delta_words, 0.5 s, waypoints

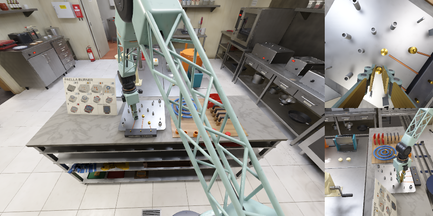R -211 675 661, 0 100 0, 45 0 -89, 21. Camera 726, 0 67 75, 100 0 0

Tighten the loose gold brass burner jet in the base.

R right 1 up 1 cw 47 close 21
